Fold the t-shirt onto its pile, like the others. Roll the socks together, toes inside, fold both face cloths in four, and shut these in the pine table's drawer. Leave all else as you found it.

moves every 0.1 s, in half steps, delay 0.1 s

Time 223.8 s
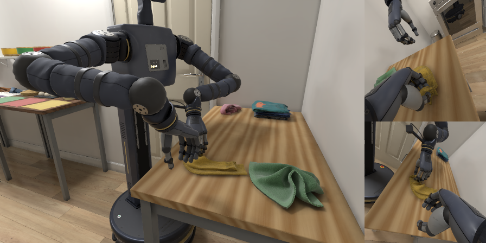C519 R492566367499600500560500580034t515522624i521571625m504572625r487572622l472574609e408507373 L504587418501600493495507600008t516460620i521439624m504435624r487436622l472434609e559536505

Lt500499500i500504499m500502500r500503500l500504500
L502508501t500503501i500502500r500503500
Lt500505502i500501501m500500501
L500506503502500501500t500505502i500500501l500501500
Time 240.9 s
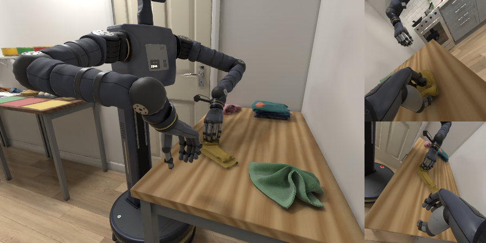C519 R492566367499600500560500580034t515522624i521571625m504572625r487572622l472574609e408507373 L523586446493598482533519592023t515470623i521434625m504432625r487435622l472433609e574520542

L500506497t500498500r500504500l500504500
L500506497t501488497i500506498m500502499
L500506497t502477492i500512496m500505498
L498504496t503471488i499516495m500508498r500502500l500502500
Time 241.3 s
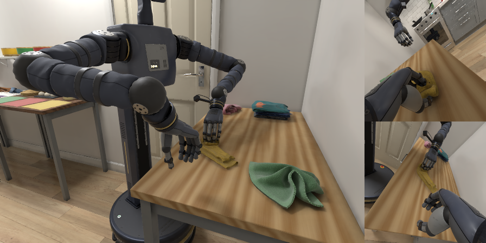C519 R492566367499600500560500580034t515522624i521571625m504572625r487572622l472574609e408507373 L523586445493598482533519592020t515469623i521435625m504434624r487436622l472434609e574520541

hold
L500504500r500501500l500502500
L500506497t503481491i500515495m501506498r500502500l500502500
Lt503480491i500516495m501507498r500503500l500503500
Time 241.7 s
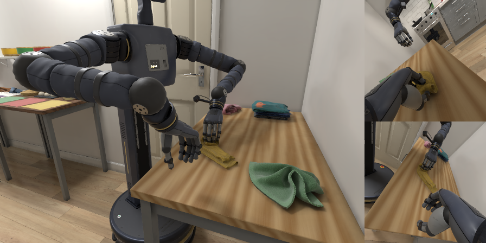C519 R492566367499600500560500580034t515522624i521571625m504572625r487572622l472574609e408507373 L523586444493598482533520592006t516458620i520438624m504437624r487438621l472436609e574520541

L500506497
Li499516494r500502500
L500506497t503479490i499517494m500507499r500502500l500502500
L500506497t503478490
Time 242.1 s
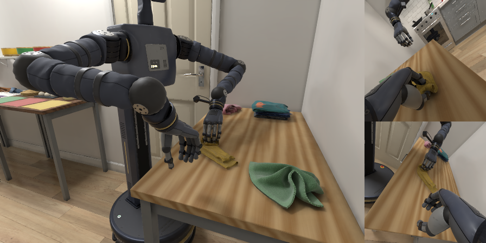C519 R492566367499600500560500580034t515522624i521571625m504572625r487572622l472574609e408507373 L523587444493598481533520592005t516458621i521438625m504439623r487441621l472439609e574521540

L500506497
Li500518494m500507498r500501500
Lt503477489r500501500l500501500
Lr500502500
Lt502476488i499519493m501508498l500502500
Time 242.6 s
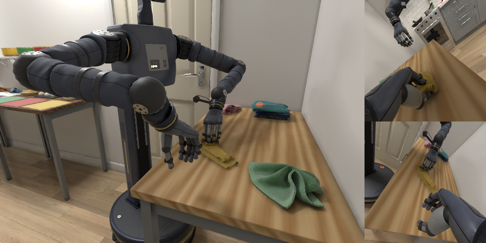C519 R492566367499600500560500580034t515522624i521571625m504572625r487572622l472574609e408507373 L522586443493598481533520592004t517458622i521439625m504440624r487443622l472441609e574521540

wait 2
L500496497514500495500t502475488m500508497r500501500
L498492493526498492500
L496492492530498490500i498519493r500502500l501501500
L498488493530498490500t502474487i498520492
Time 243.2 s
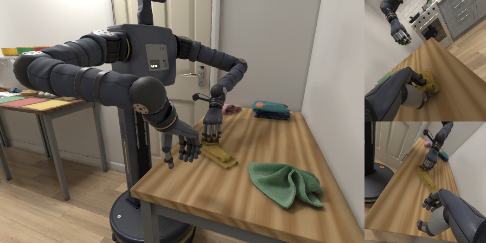C519 R492566367499600500560500580034t515522624i521571625m504572625r487572622l472574609e408507373 L522585443496599490533510594004t517459622i522439626m504440625r487444622l472443609e575518534

L496486492527496490500m501509497
L496486489524494491500
L496486485523492492500
L497486483524492495500r500501500l500501500
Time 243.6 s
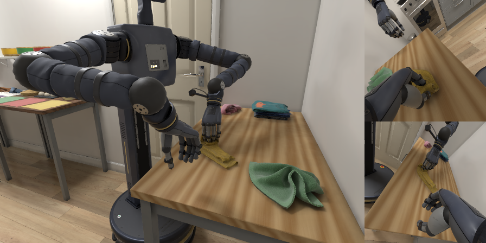C519 R492566367499600500560500580034t515522624i521571625m504572625r487572622l472574609e408507373 L522583442504599511530488595004t516459622i520439625m504441625r487445622l473444609e575512521

L496488485525492493500m500509496
L495490486523494492500
L496494485522492494500
L497498483522488497500t503473486e480482446
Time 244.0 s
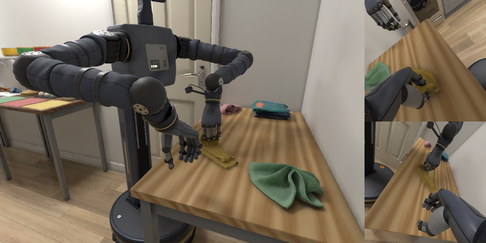C519 R492566367499600500560500580034t515522624i521571625m504572625r487572622l472574609e408507373 L521580439507595529524470592004t516459622i520439625m504441625r487446622l473445609e573508509

L499500482522488497500e478486446
L497502480522488494500
L497500480522488494500
L497500483521488495500
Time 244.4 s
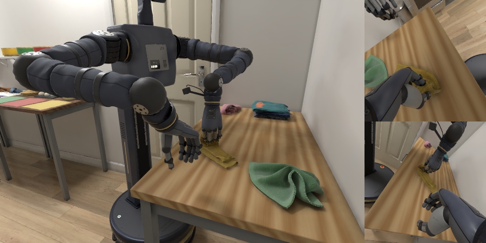C519 R492566367499600500560500580034t515522624i521571625m504572625r487572622l472574609e408507373 L521580436507589546514454588004t516459622i520439625m504441625r487446622l473445609e568506497

L499504484520490497500
L498508486518490499500
L500510487516490499500
L500508487516492499500
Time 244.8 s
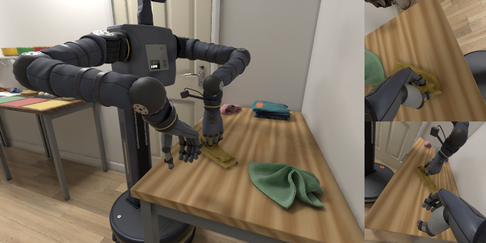C519 R492566367499600500560500580034t515522624i521571625m504572625r487572622l472574609e408507373 L520580433504580559506440580004t516459622i520440625m504441625r487446622l473445609e562506489

L500508487516492499500
L501508488516492499500
L500506493
L500502497503498500500
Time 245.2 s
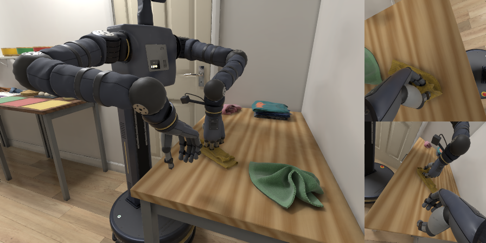C519 R492566367499600500560500580034t515522624i521571625m504572625r487572622l472574609e408507373 L520582430500573569501431573004t516459622i520440625m504441624r487446622l473445609e557508483

hold
hold
hold
L501500498493500500500t503475488i500518493m501507497
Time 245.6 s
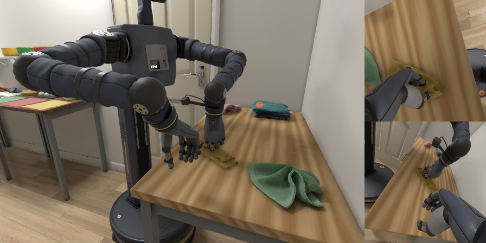C519 R492566367499600500560500580034t515522624i521571625m504572625r487572622l472574609e408507373 L520582430500572570500430572004t516459622i520440625m504441624r487446622l473445609e556508482

L501498498486498499500t502478490i501516494
L503496500486498499500t502485494i501513496m500505498r500499500l500498500
L501496498486498499500t500499499i501504499m500499500r500494500l500493500
L500496497483496500500t499508502i500498500m500496501r500492500l500494500
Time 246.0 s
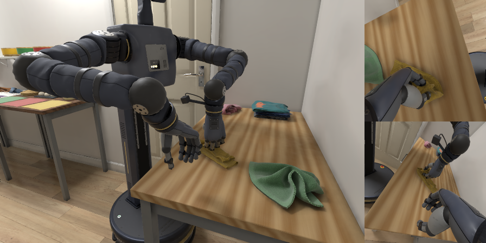C519 R492566367499600500560500580034t515522624i521571625m504572625r487572622l472574609e408507373 L520582429500577564499436577004t516460623i521440625m504441625r487446622l473444609e559507485

L500496497483498500500t499509502r500492500l500493500
L501498498484498501500t499512501i500494499m500494500r500493500l500493500
L500498500484498501500t499508500i500496500m500497500r500496500l500495500
L500496500480498500500t500505500i500495500m500496500r500496500l500494500
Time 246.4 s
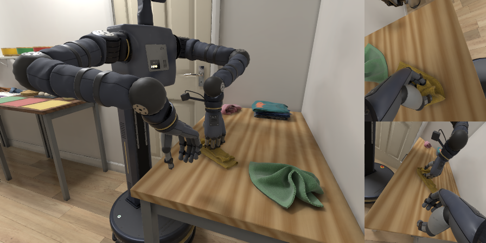C519 R492566367499600500560500580034t515522624i521571625m504572625r487572622l472574609e408507373 L520582428499584554497446584017t515469625i521437625m504437625r487437622l473436609e562507489

L500496497476500499500t500502500m500497500r500496500l500496500e518494526
L501498496476500499500t500502500i500497500m500497500r500496500l500496500
L501498496477500498500t500502500i500497500m500496500r500496500l500496500
L500498497476500499500t500503500i500497500
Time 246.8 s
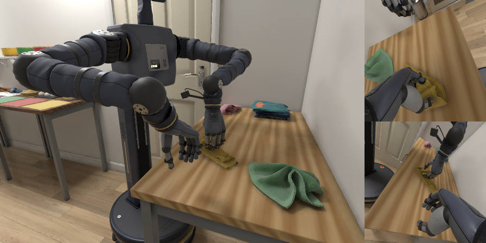C519 R492566367499600500560500580034t515522624i521571625m504572625r487572622l472574609e408507373 L520581427499592539497461592027t515474624i521432625m504433625r487432622l473430609e566506495

L500498497476500499500
L500498497476500499500
L500498497473500500500
L501500496473500500500
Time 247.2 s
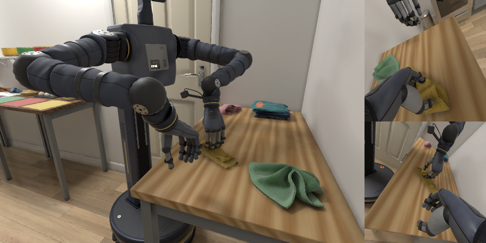C519 R492566367499600500560500580034t515522624i521571625m504572625r487572622l472574609e408507373 L520581426500598521497479598032t515477624i521430625m504430625r487429622l473427609e569509501

L501498498473500500500
L499484502477500501500
L499470504481500499500
L501466506481500499500e511494526
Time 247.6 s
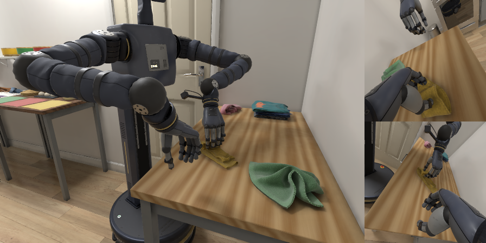C519 R492566367499600500560500580034t515522624i521571625m504572625r487572622l472574609e408507373 L520579424500600501497499600033t515477624i521430625m504430625r487429622l473427609e571513508

L498468509483500500500i500499500m500499500r500499500l500499500e510498527
L500480517486500499500e508508533
L499494524487500500500t500502500i500498500m500498500r500498500l500498500e506518539
L500500527487500500500e505518541
